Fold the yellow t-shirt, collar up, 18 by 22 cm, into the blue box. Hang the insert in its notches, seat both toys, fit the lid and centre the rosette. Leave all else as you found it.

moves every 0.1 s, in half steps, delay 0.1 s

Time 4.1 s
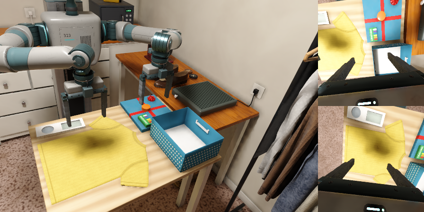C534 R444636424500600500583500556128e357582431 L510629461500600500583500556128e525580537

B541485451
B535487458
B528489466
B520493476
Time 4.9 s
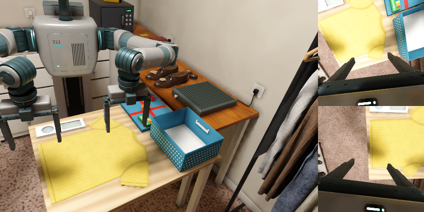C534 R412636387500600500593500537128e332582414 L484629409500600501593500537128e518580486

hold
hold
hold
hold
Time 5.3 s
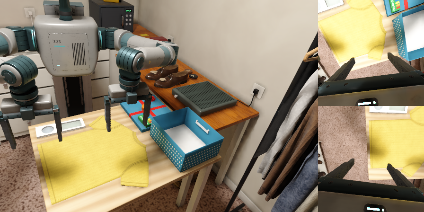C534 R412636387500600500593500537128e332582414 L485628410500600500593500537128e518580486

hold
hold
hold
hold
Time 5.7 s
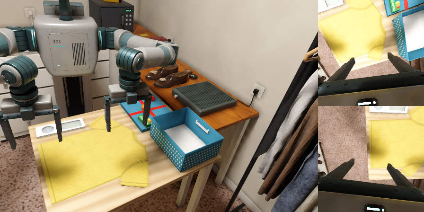C534 R412636387500600500593500537128e332582414 L485628410500600500593500537128e518580486

R501500498500504500497 L503502500500504500497
R505502496500510500492 L505504496500510500492
R507504493500518500500 L511508491500518500500
R510508490500522500492 L514512488500522500492
R510510485500528500500 L516518484500528500500
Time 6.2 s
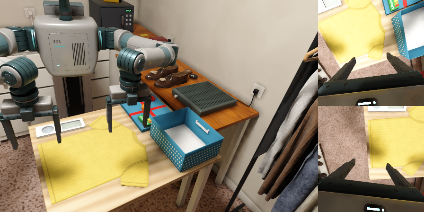C534 R413636386500600500595500532120e333582414 L486629409500600500595500532120e517580486

R512514484500532500491 L518522481500532500491
R514518480500538500500 L522528479498538499500
R517524480498542499490 L523532477498542499490
R518528478498546499500 L523538477498546499500
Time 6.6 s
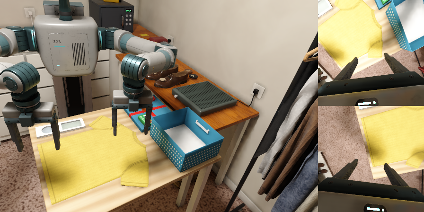C534 R415639383500600501599500515103e336583413 L489633405500600501599500515103e516583484

R518530478497546500490 L523540477500546500490
R516534477500546500500 L525542479500546500500
R515536479500546500491 L522544479500546500491
R514538480500546500500 L521546481498546499500
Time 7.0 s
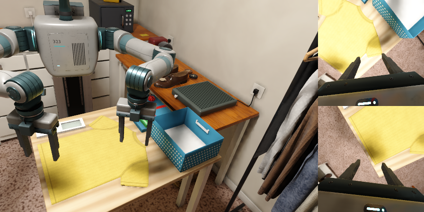C534 R418644379500600500599500487083e341586413 L493640401500600501599500487083e515586482

R514538480497546500490 L520548482498546499490
R514540480497546500500 L519550484498546499500e487522488
R514544483498546499490 L516550484498546499490
R512546484498548499500 L515552486498546499500
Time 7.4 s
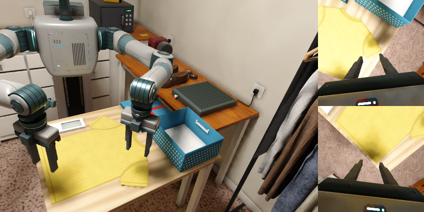C534 R421650376500600500593500464064e345589413 L497647398500600500593500464064e513591481

R512546484498546499493 L514554488500546500493
R512546484500544500500 L514554488500544500500
R513548485500540500495 L514556490500540500496
R510552485500534500500 L511560491498534499500
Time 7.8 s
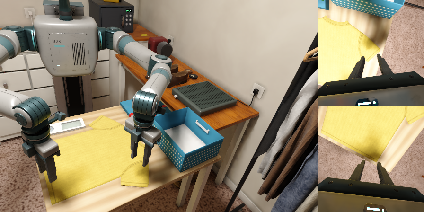C534 R423660372500600500578500437047e348594414 L500658395500600501578501437047e512595479

R509558487498530499496 L510562493498530499496
R508558489498526499500 L509562494498526499500
R505556489498524499497 L509558494498524499500
R506550492498520499500 L505552496500520500500
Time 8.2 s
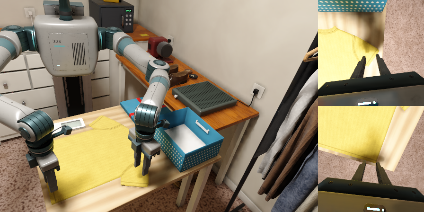C534 R425668370500600501565500424038e352599414 L502668393500600501566500424039e510601478

R505542493498516499500 L504544498500516500497
R504534498500512500500 L501534498500514500500
R501526498500510500500 L502528501498510499500
R500514500
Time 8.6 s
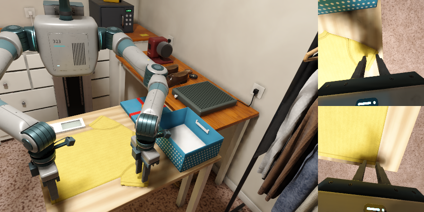C534 R426677368500600500556500417035e355604415 L503677392500600501556501417036e508606477

L499506502
hold
hold
hold
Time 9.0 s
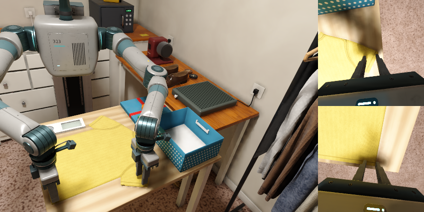C534 R427680368500600500553500415035e355605415 L503680392500600500553500415036e508607477

R499502502 L499500504
R499504502 L499504504
R498508503 L499508504
R498512503 L498512503
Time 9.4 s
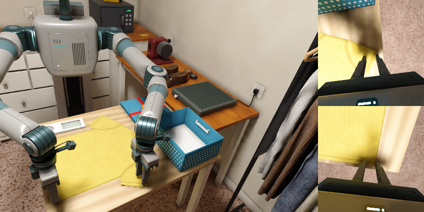C534 R427680367500600500553500415035e356605415 L503680392500600500553500415036e508607477

R497516505 L498516503
R497518505 L498516503
R497516505 L498516503e489506492
R498514503 L498514503
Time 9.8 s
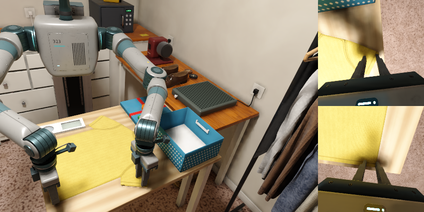C534 R426683368500600500553500415035e355607415 L503683392500600500553500415036e508609477

R498510503 L498512503
R499508504500502500497 L499508504
hold
hold
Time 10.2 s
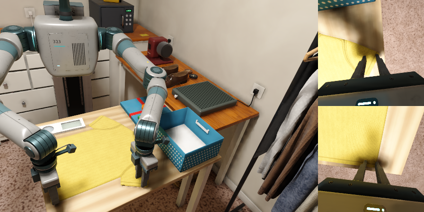C534 R426685368500600500553500415032e355608415 L503685392501600500553499415036e508609477

R499508502500500500500 L498508503502502501500
hold
hold
hold
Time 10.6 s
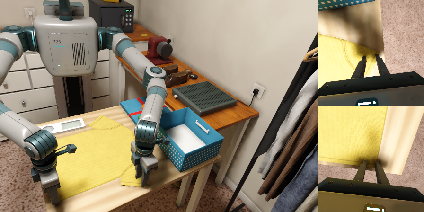C534 R426685368500600500553500415032e356608415 L503685392500600500553500415036e507609477

hold
R499508504498500499496 L498508506500500500495
R498508506498500499490 L497508508500500500490
R497508508 L496508509
R495508507500500500497 L496508509502500501496
